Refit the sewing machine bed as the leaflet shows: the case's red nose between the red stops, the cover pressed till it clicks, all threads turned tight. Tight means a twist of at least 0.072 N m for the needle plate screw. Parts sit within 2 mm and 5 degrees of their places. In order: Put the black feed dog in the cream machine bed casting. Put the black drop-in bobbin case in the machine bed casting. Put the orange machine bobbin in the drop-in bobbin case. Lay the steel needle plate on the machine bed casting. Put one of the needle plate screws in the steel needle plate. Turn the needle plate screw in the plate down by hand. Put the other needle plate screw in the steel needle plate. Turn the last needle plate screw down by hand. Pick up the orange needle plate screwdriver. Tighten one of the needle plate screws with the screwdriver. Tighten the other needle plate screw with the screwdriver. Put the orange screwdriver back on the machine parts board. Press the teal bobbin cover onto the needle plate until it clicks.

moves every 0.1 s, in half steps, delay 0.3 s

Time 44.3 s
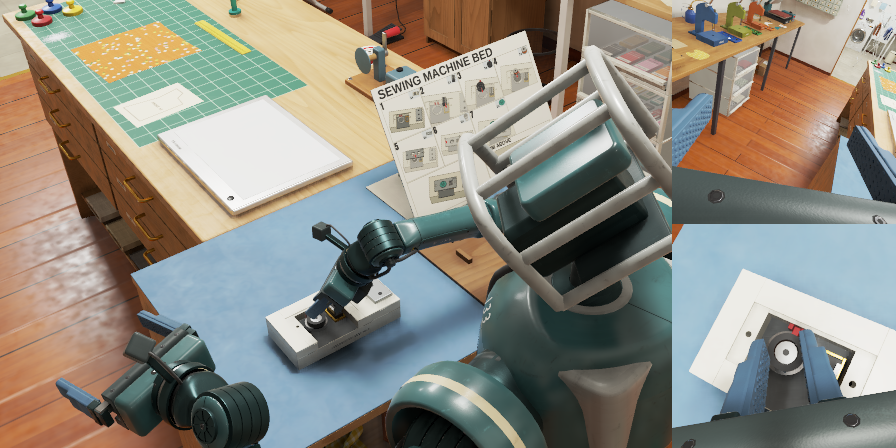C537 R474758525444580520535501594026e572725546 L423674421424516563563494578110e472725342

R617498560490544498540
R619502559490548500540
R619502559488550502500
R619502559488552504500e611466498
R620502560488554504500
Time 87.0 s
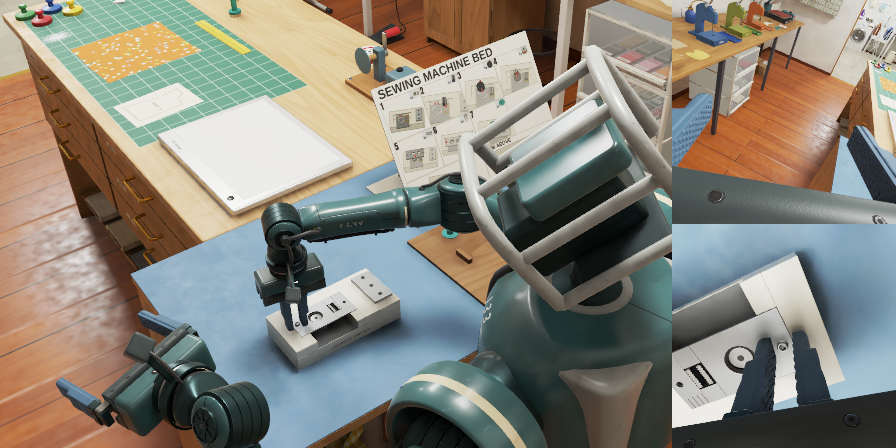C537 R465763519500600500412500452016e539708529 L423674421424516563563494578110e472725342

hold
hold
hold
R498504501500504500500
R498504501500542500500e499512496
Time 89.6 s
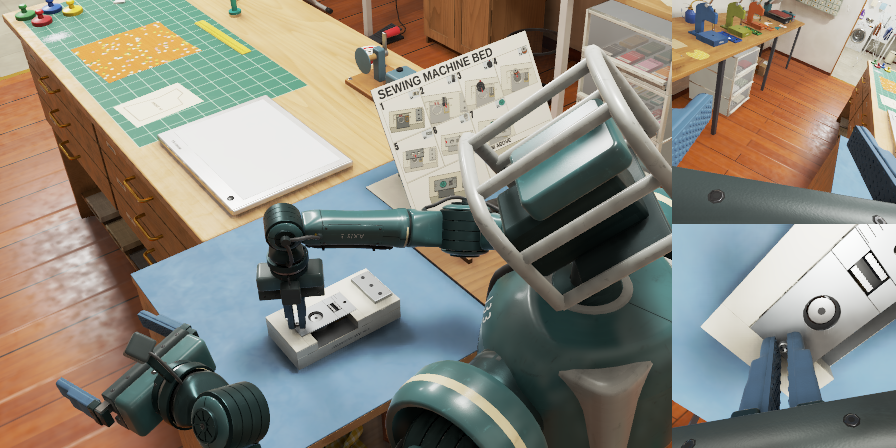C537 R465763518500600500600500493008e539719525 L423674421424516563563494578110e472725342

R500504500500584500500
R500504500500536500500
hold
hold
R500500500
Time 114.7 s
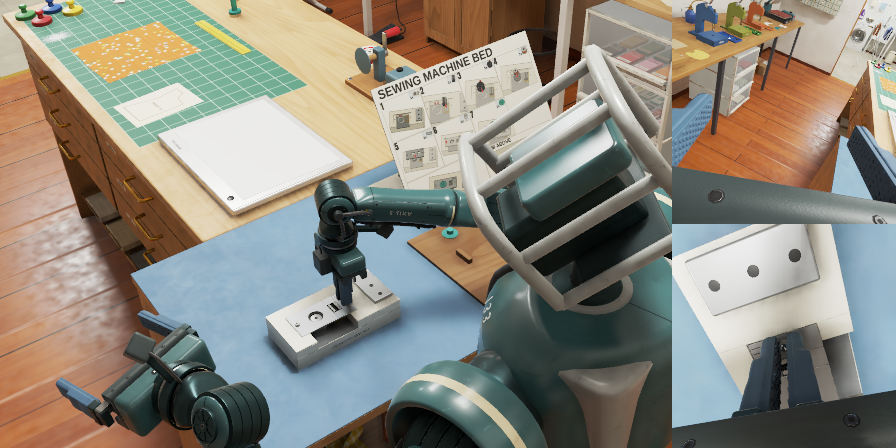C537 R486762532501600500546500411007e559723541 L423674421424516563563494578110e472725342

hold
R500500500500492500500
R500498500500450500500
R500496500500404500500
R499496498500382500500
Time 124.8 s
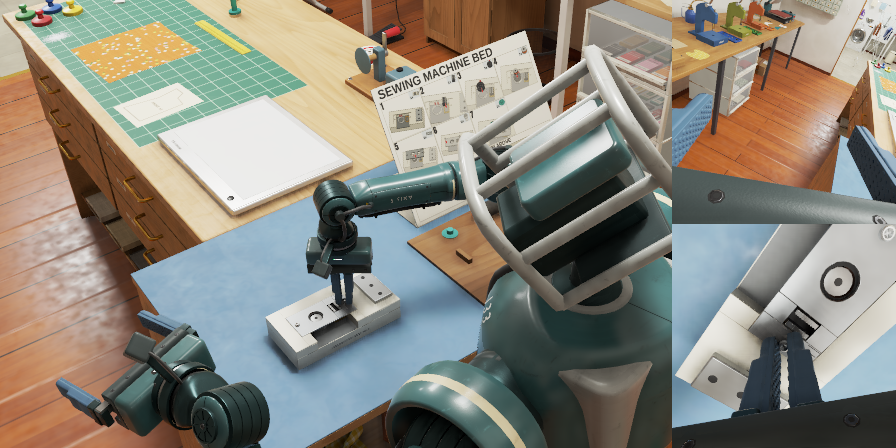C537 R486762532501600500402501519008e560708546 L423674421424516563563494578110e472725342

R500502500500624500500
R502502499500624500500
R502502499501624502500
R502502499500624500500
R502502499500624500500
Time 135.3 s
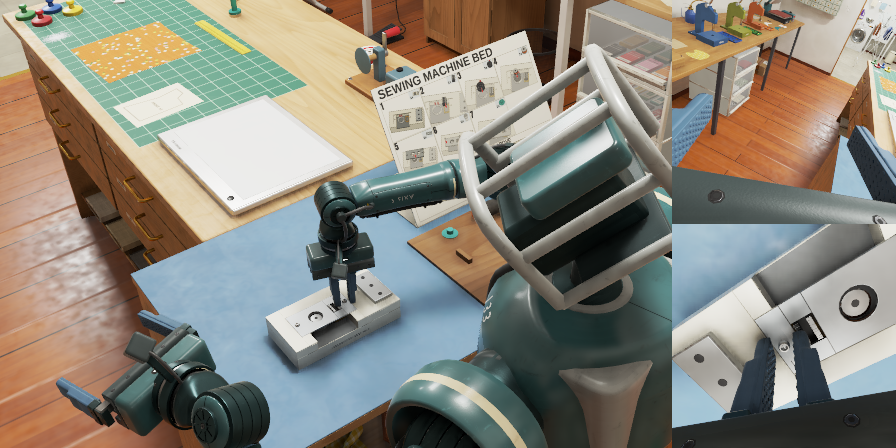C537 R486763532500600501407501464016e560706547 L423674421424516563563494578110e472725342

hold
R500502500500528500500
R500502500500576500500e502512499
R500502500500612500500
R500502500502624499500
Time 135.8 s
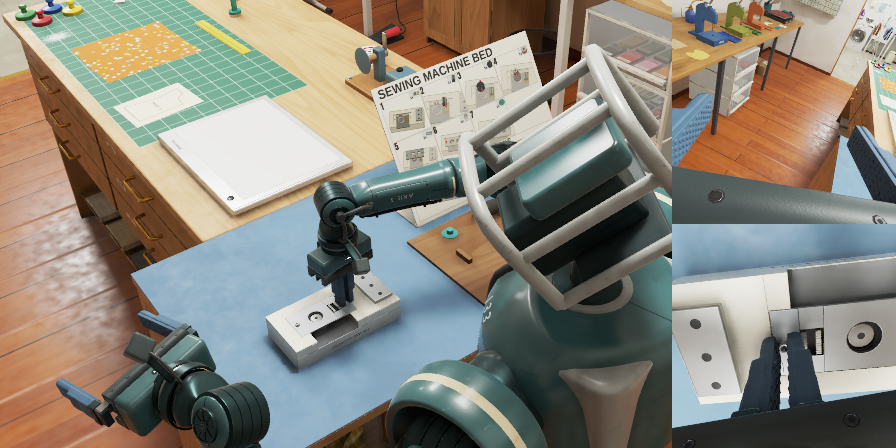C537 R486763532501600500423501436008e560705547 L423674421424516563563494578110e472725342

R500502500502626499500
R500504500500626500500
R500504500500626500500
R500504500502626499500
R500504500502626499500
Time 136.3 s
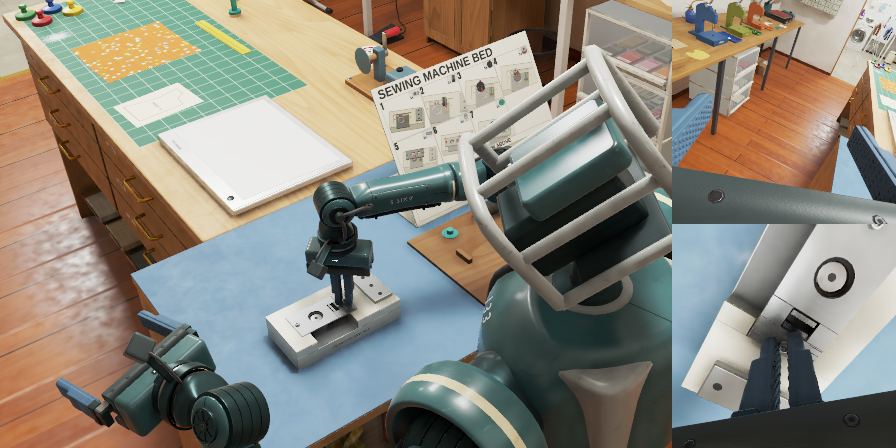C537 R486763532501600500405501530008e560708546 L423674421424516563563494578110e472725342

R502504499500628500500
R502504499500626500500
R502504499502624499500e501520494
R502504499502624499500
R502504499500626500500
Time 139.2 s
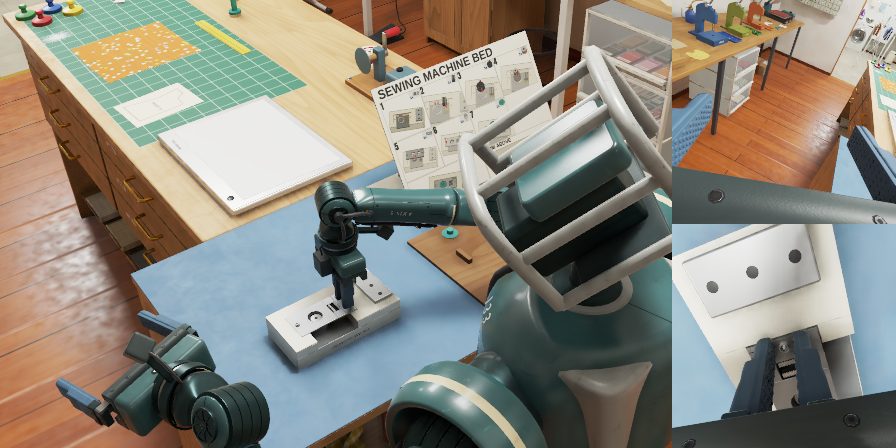C537 R486763532501600500546500411017e559722541 L423674421424516563563494578110e472725342

hold
R500502500
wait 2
R500494500
R500484500501498502500
R501466502508490514500
R507454505518480526535
R519452518525472534500
R532460531529466533500
R542472543534460529500
R546480545537458524500
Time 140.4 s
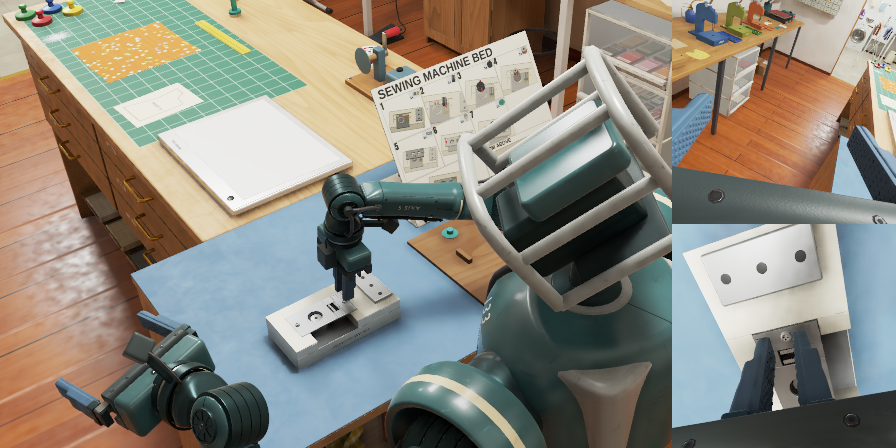C537 R487756533491599506552510415017e563721544 L423674421424516563563494578110e472725342

R549488545538456516500
R549492545539456507500
R549494548539454497500
R549498548537454488500
R546498545533454481500
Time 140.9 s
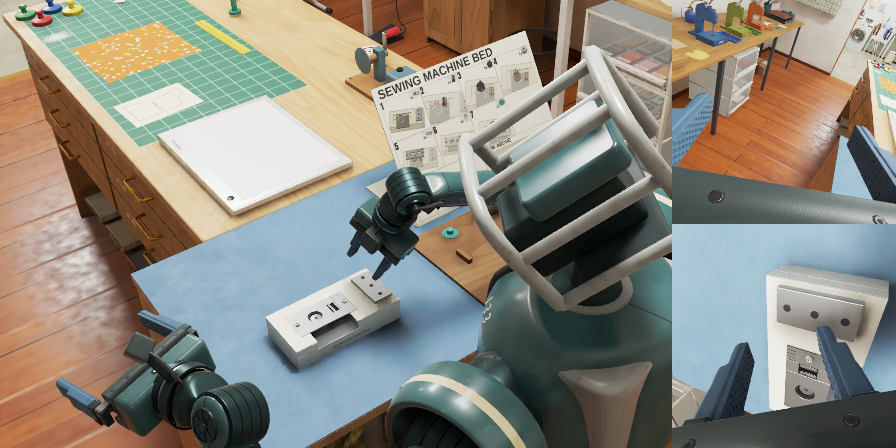C537 R497749543462588526570547447052e587719552 L423674421424516563563494578110e472725342

R545500543531454475500
R545500543530456473500
R545500543529456472500
R544500542530454471500
R542500543530454471500
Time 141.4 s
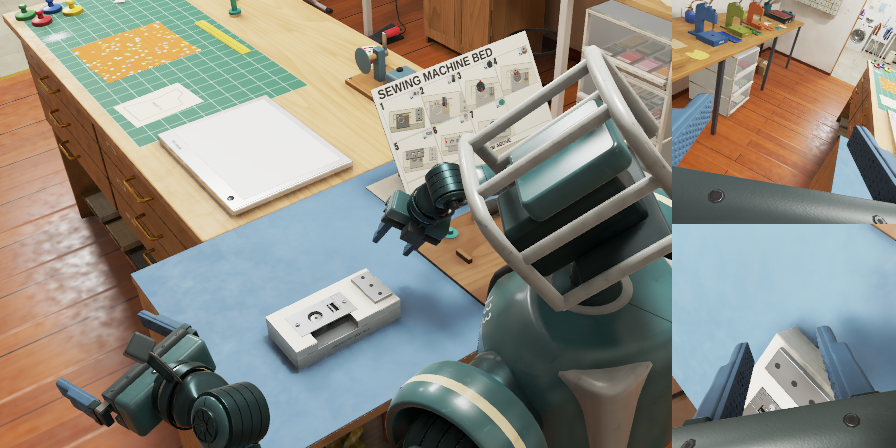C537 R510748555457583536588547497052e605713554 L423674421424516563563494578110e472725342

R543500540527456470500
R543500540526456469500
R543500540526454469500
R543500540525454467500
R542500543525454467500
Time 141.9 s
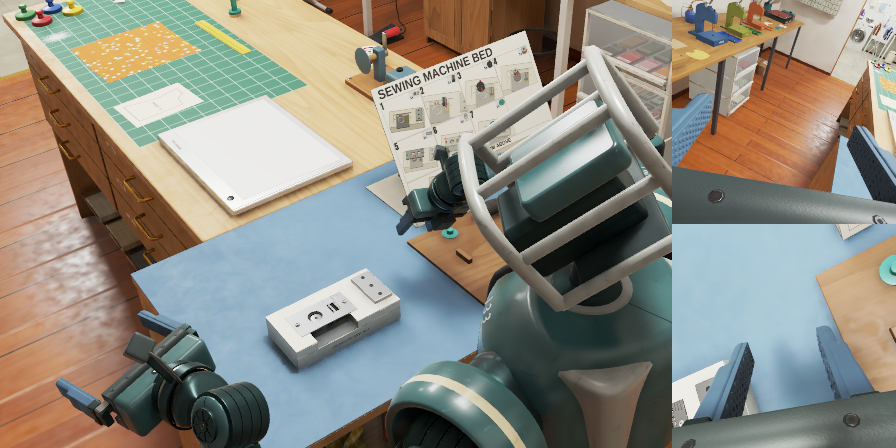C537 R521748566463583542589518543052e616707554 L423674421424516563563494578110e472725342

R542500543525454467500
R544500542524454466500
R544500542522456464500
R545500543521456465500
R545500543520456464500
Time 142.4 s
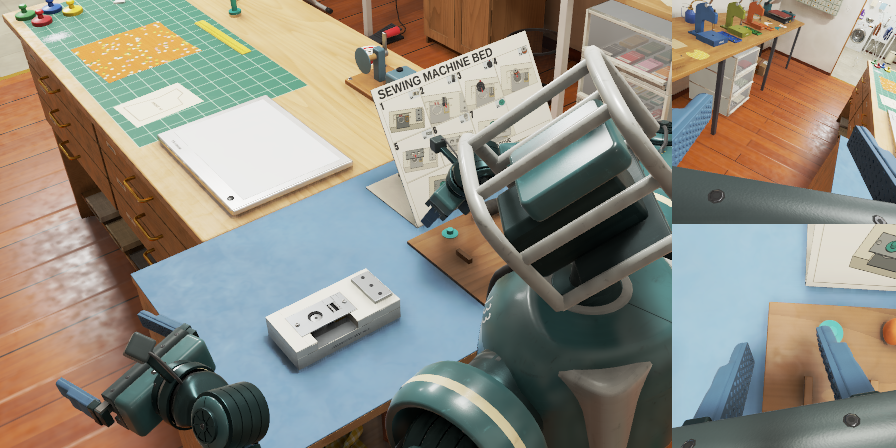C537 R532748577469583547563481575052e625703552 L423674421424516563563494578110e472725342

R548502544516458459500
R545504543512460454500
R541504542504464451500e488490507
R540504540499468447500
R540506537495472445500
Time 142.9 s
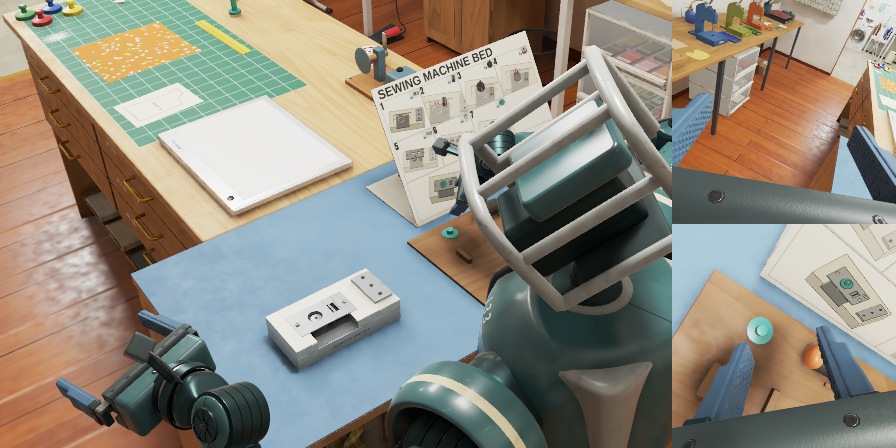C537 R544749588477583551519453586052e632700549 L423674421424516563563494578110e472725342

R540510537491476443500
R537512537488478443500
R533516532483482444500
R530526527481484444500
R523532522480488447500
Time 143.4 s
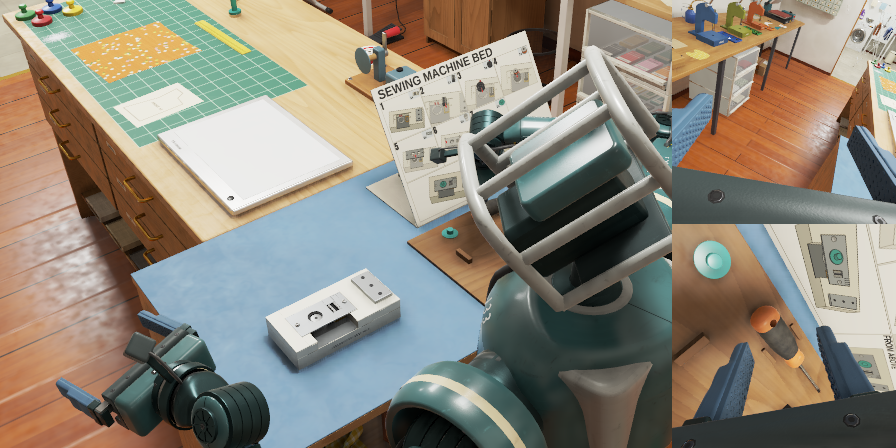C537 R555750599504589546472457586052e625699552 L423674421424516563563494578110e472725342

R513534513482492455500
R504532505485494466500
R500528500491496479500
R500522500
hold
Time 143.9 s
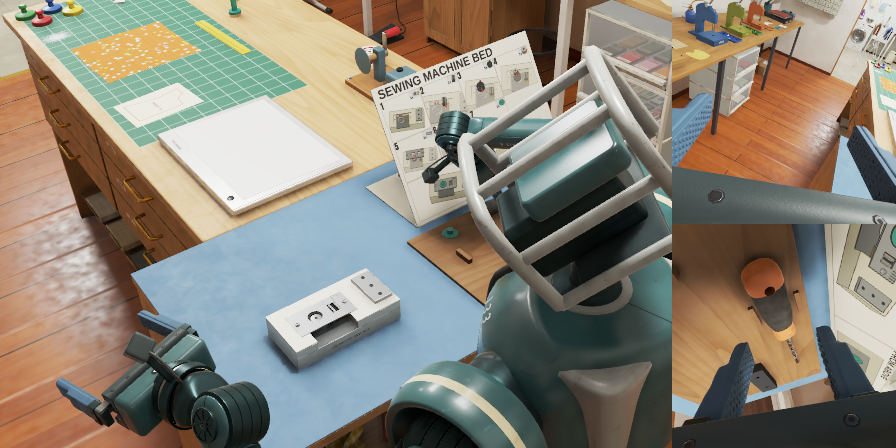C537 R562757605541585534448492585052e608702556 L423674421424516563563494578110e472725342

R500504500500500500500
R500500500
hold
R503502500500500500496
R505510503502500499500
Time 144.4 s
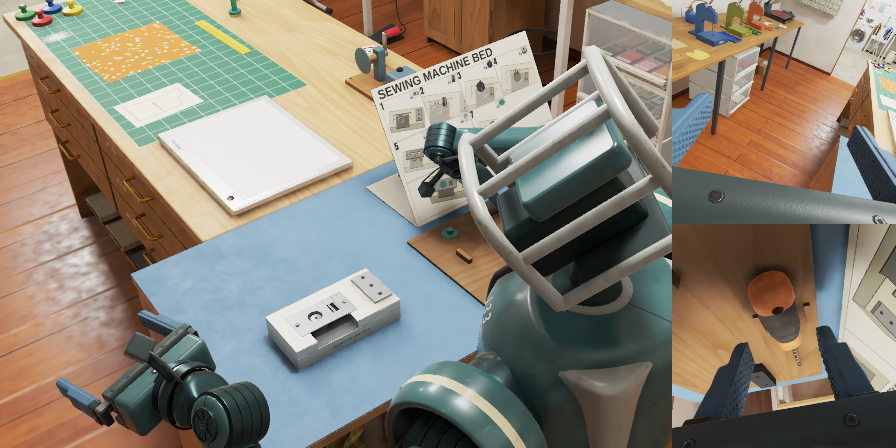C537 R562761605548582531446500584052e603703556 L423674421424516563563494578110e472725342

R511520507
R509532505
R505536503
R501532502
R500522500
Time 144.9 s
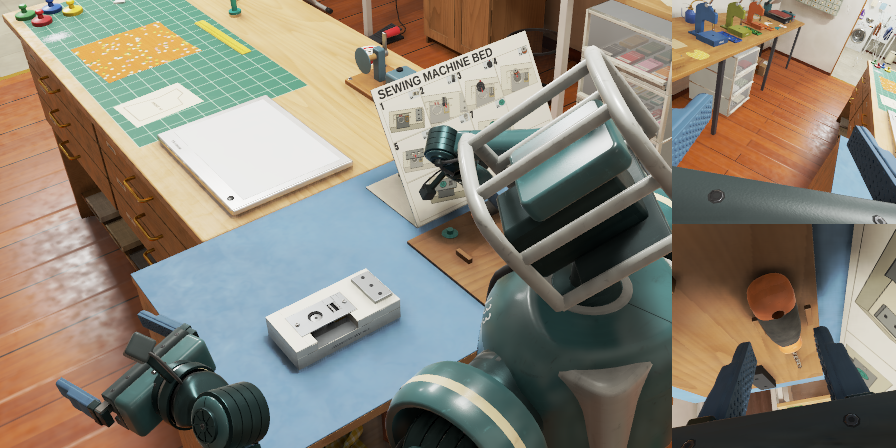C537 R563763606549581531446500584048e603704556 L423674421424516563563494578110e472725342

R500514500
hold
hold
R499498498500500500460
R499498498500500500460
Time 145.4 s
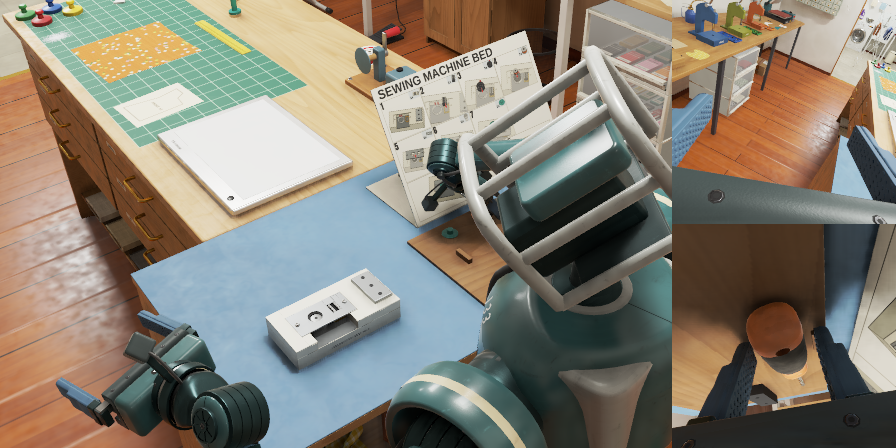C537 R564770606549581531446500584048e602707556 L423674421424516563563494578110e472725342

R500500500500500500460
R500500500500500500465
hold
hold
hold
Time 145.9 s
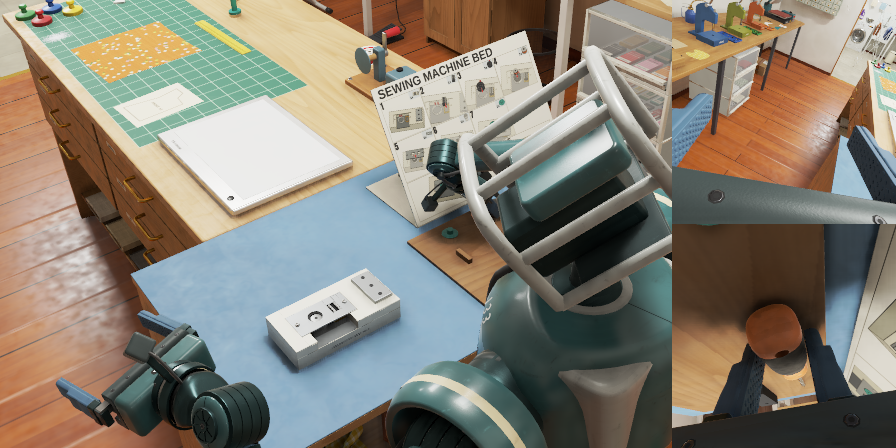C537 R564770606549581531446500584033e602707556 L423674421424516563563494578110e472725342

hold
R500492500
R500480500
R501456502497498503500
R499436498493498503500
R490412490485496507500
R474400477479494509500
R452402456474494513500
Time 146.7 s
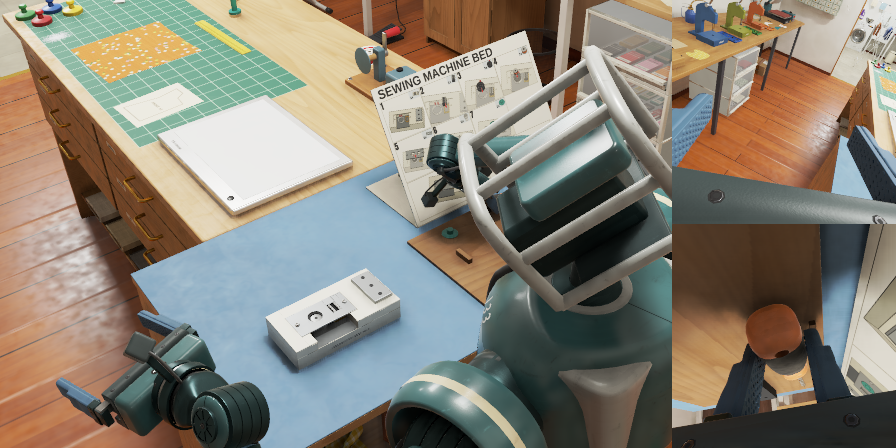C537 R564766606548582531445501584033e603705556 L423674421424516563563494578110e472725342

R429416437470492514500e470460504
R412434422465490518500e458448503 Le500502500
R403448414462488520500e453442499
R400458411462488523500e453450496
R398464408460488527500e452456495
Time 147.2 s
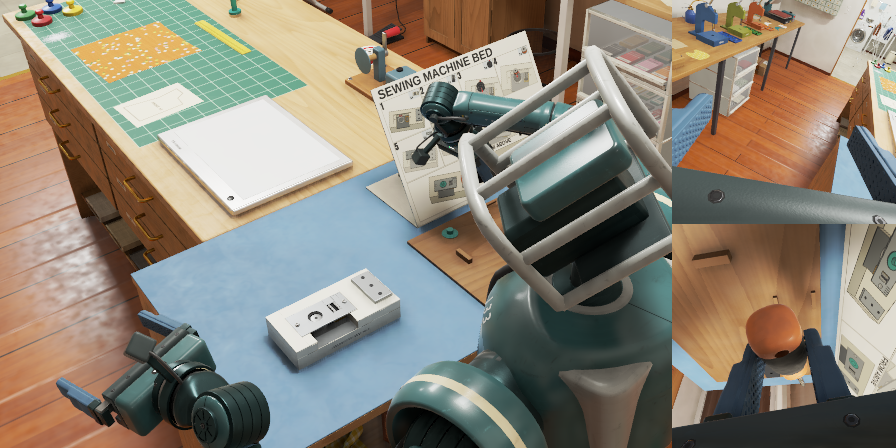C537 R554743598538591516440511579033e602696557 L423674421424516563563494578110e472725342

R397468406458486528500e455472492
R394468406458486531500
R394466406459486533500
R394468406459486533500
R394468406461486534500
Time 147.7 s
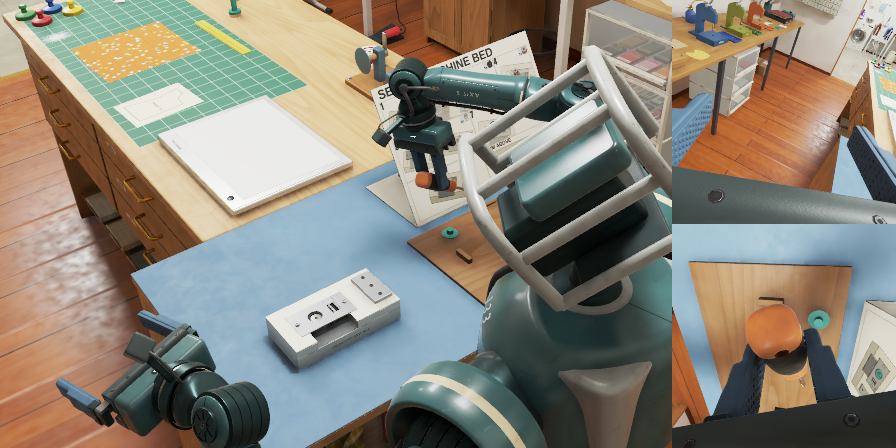C537 R529732575518597486428522566033e590684556 L423674421424516563563494578110e472725342

R395468407463488534500
R397468406466490535500
R397468406469492532500
R398470408471492531500
R399472412474492528500e435512473
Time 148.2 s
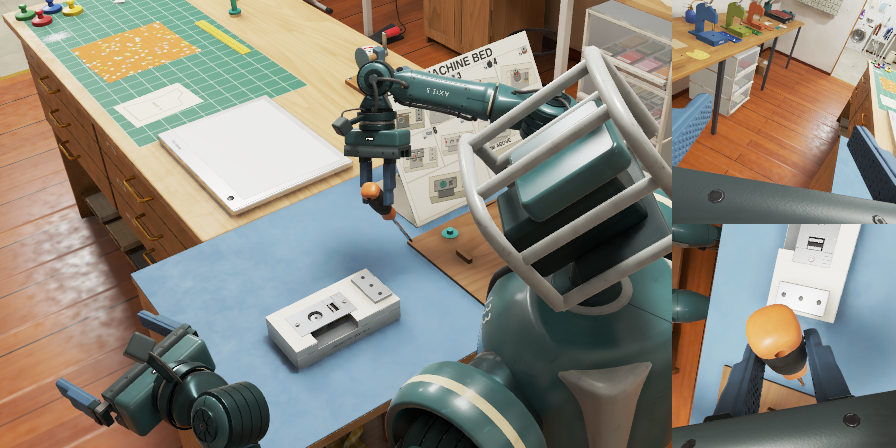C537 R501723550494588453414519548033e576687554 L423674421424516563563494578110e472725342

R405476417479494525500e439516469
R417484425482496519500
R434500440487498516500
R452512459492500512500
R475522479
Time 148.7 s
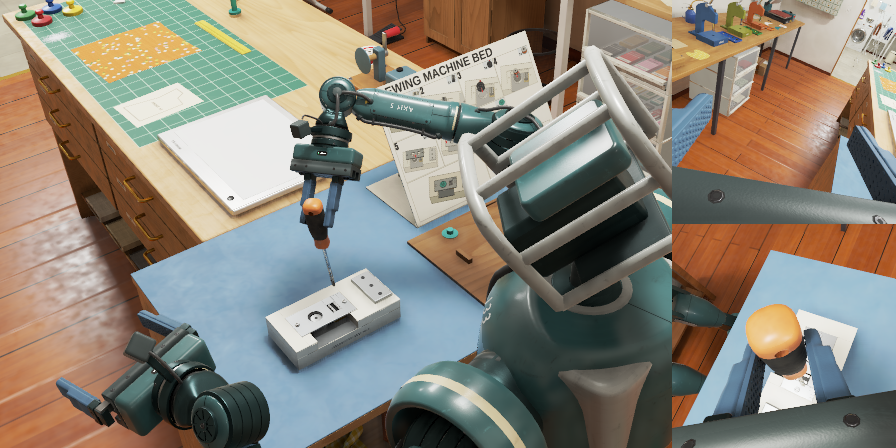C537 R475715527477570433408506538033e560691548 L423674421424516563563494578110e472725342

R492522493498500501500
R500516500
hold
hold
hold
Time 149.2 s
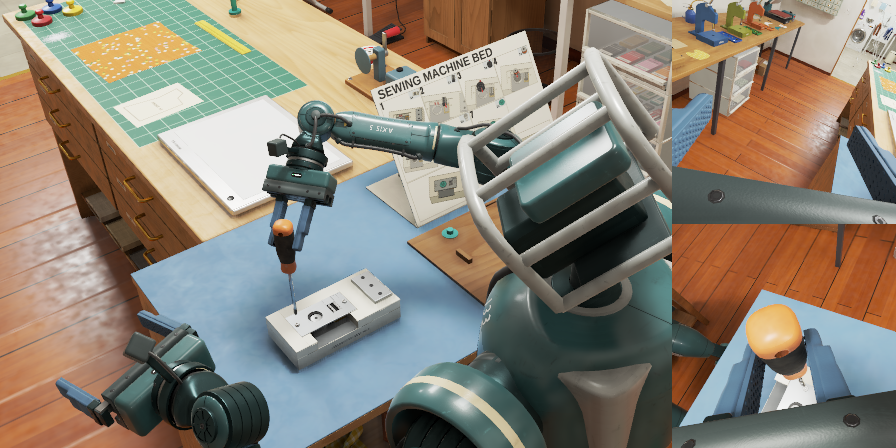C537 R465718517472563428407501536033e553696543 L423674421424516563563494578110e472725342

R500502500
R500506500498500501500
R501510502
R501510502
R500510503
R500510500
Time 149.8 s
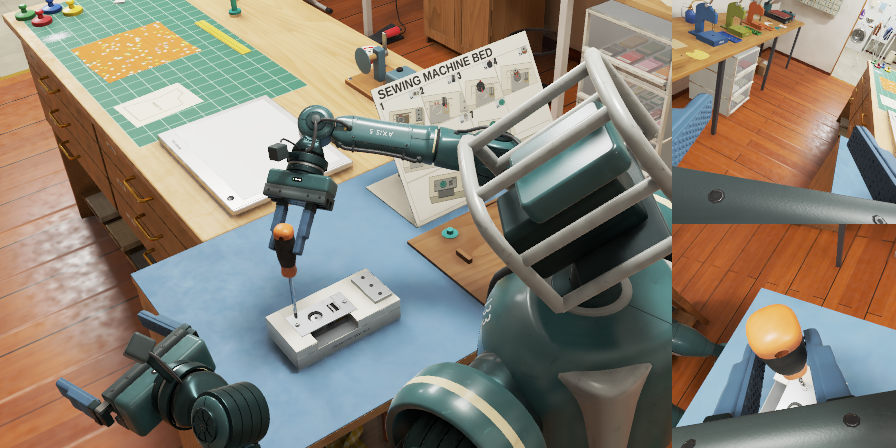C537 R465720517472563427407501536033e553697543 L423674421424516563563494578110e472725342

R500510500
R500510500
R500510500
R500510500
R500510500
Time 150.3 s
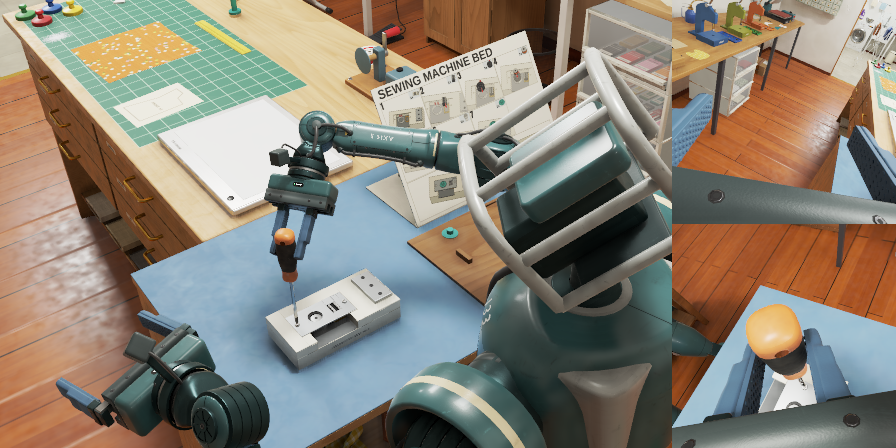C537 R465722517472563427407501536033e553699543 L423674421424516563563494578110e472725342

R500500500
hold
hold
hold
hold
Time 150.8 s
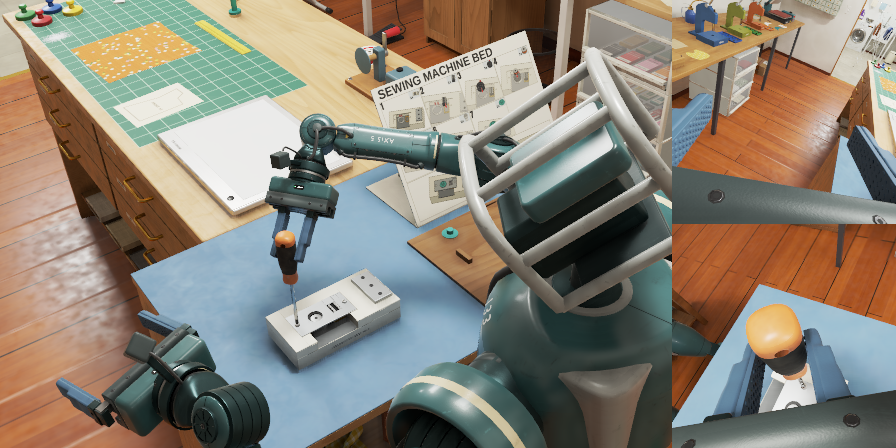C537 R465724517472563427407501536033e553699543 L423674421424516563563494578110e472725342

hold
R498500501500504500500
R498502501500518500500
R498506501500532500500
R500510500501538502500
R500512503500538500500
R498512504499538498500
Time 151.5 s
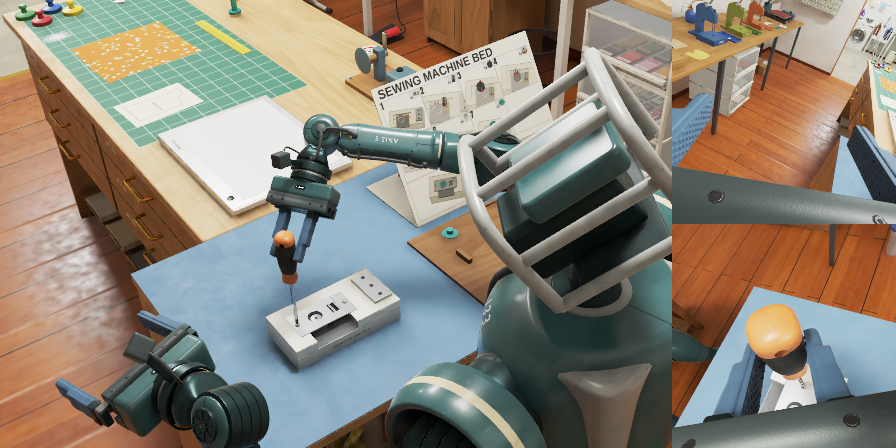C537 R465724517466563430410501544033e555700545 L423674421424516563563494578110e472725342

R497512503500538497500
R496512501502538496500
R500512503500538497500
R500512503500538497500
R500512503500538497500
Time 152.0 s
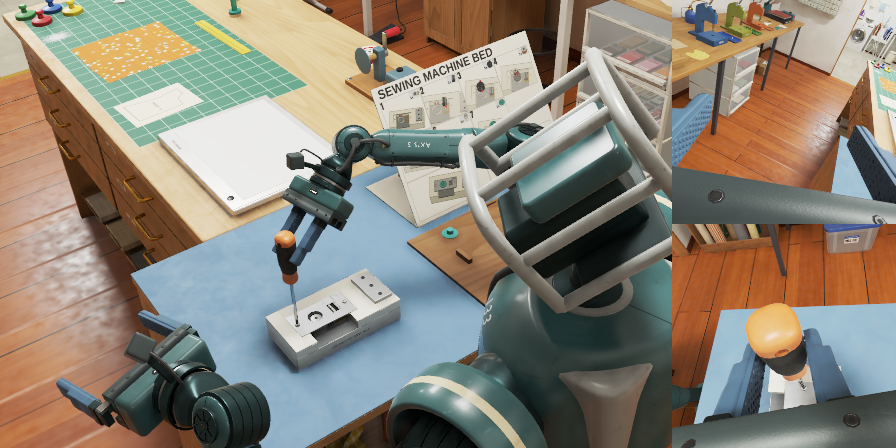C537 R464724517444562445431500572033e569701552 L424674421424516563563494578110e472725342

R497512503501540494500
R498512501501540494500
R500512503499540496500
R500500500500496500500
hold
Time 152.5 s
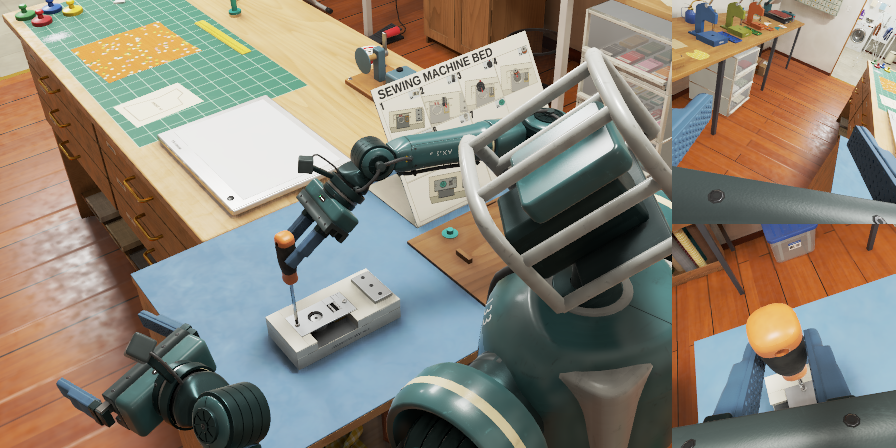C537 R464723518428562468459500591033e576695554 L423674421424516563563494578110e472725342

hold
hold
hold
hold
R498504501500512500500
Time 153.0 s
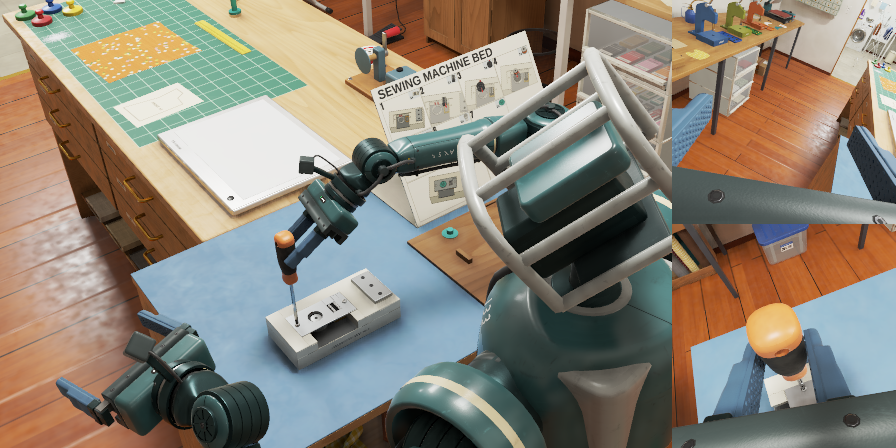C537 R464723518428562469460500592032e576693554 L423674421424516563563494578110e472725342

R498506501500524500500
R500508500500520500500
hold
hold
hold
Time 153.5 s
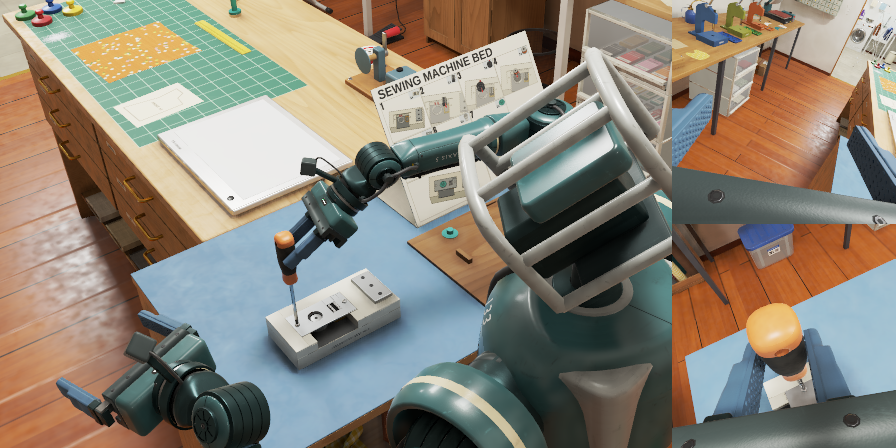C537 R464723518425561476470499595032e577691554 L423674421424516563563494578110e472725342

R498488501499500498500
R503476503499496498500
R516464513499482498500
R538462521500466500500
R547482527500450497500
